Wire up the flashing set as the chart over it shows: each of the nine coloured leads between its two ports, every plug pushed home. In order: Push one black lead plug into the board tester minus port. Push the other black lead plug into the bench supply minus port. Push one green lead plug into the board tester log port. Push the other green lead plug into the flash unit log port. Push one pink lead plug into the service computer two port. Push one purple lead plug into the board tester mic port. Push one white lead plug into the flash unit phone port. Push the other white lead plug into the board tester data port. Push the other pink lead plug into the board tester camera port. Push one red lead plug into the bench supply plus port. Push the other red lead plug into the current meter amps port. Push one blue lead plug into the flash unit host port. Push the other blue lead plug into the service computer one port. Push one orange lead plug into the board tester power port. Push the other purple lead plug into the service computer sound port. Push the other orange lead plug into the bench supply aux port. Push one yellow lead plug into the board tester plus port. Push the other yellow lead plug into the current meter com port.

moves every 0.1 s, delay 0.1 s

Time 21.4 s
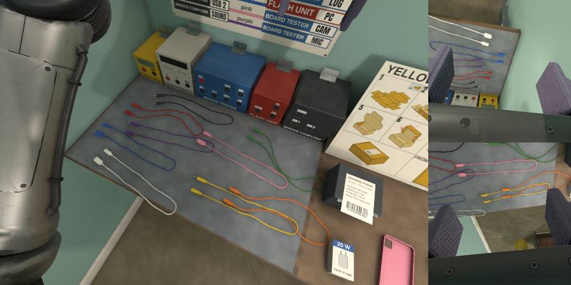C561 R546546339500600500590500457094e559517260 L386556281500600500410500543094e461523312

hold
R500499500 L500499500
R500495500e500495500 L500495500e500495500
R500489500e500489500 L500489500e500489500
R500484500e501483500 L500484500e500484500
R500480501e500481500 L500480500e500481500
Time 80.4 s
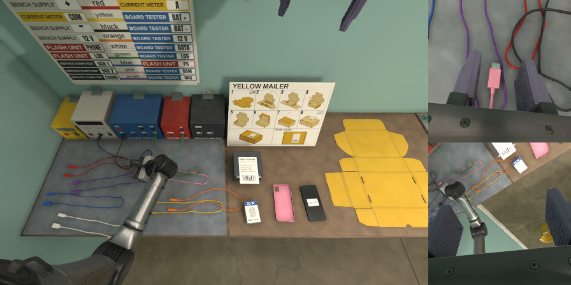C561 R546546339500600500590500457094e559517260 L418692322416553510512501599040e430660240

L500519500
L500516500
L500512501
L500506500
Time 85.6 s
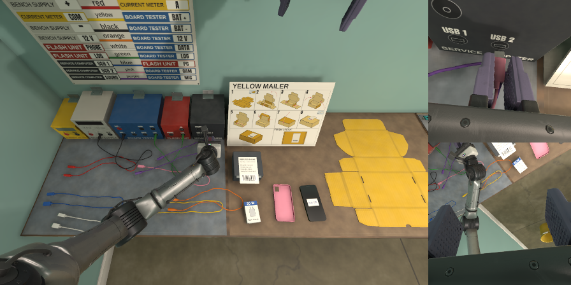C561 R546546339500600500590500457094e559517260 L499690359502554584600500497015e437654267

L500499506
L500499508499500499500
L500499508
L500498508
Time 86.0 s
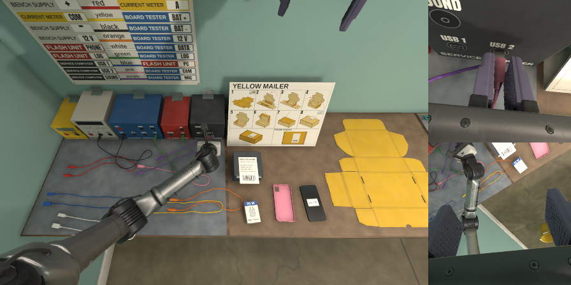C561 R546546339500600500590500457094e559517260 L498690361503556583600500497015e437653269

L500496512
L499495515
L499494516
L499493516
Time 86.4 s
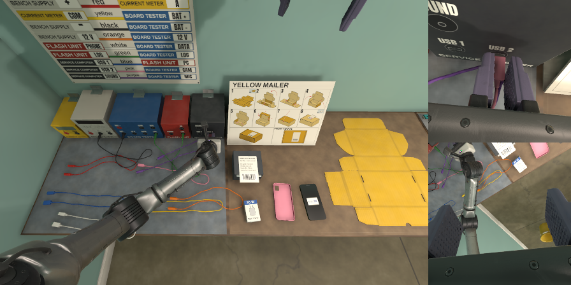C561 R546547339500600500590500457094e559517261 L499690363503557582600499497015e438652271

L499494514
L500496508
L500498505e502502497
L500499502e501503495
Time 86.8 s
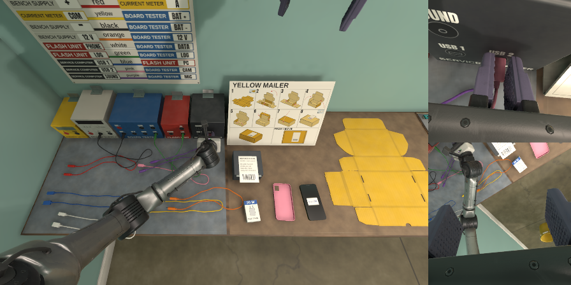C561 R546546339500600500590500457094e559517260 L498689364503557582600500497015e438652271

L500500499e500502496
L500500499e500501497
hold
hold
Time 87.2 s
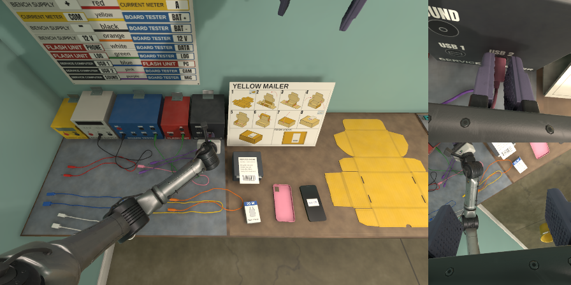C561 R546546339500600500590500457094e559517260 L498689363503555583600499497015e438653269

hold
hold
L500500499500500501512
hold
hold
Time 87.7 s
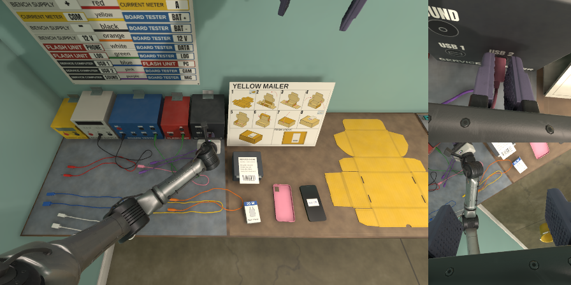C561 R546546339500600500590500457094e559517260 L498689363502555583600500497016e438653269

hold
hold
L500500500
L500497497
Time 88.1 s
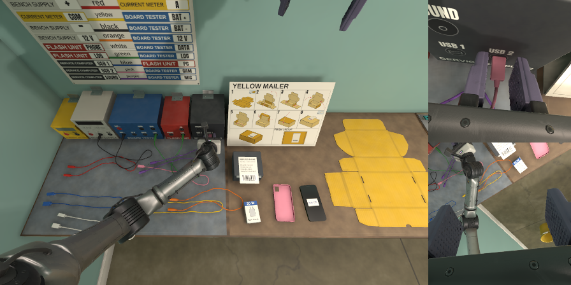C561 R546546339500600500590500457094e559517260 L499689363502555583600500497027e438653269

L500490493
L499484484500497500500
L498480472500491500500
L498480463500485500500
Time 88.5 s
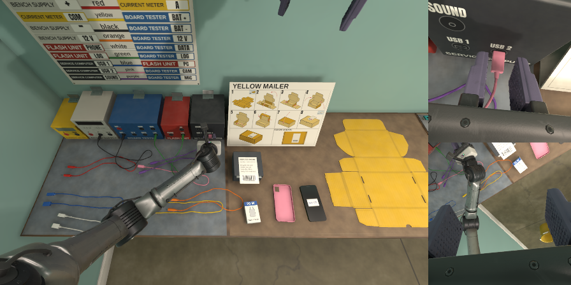C561 R546546339500600500590500457094e559517260 L498684358500555583600500500027e437654267

L498484460500482500500
L497486461500481500500
L497487461500480500500
L495488463500480501500
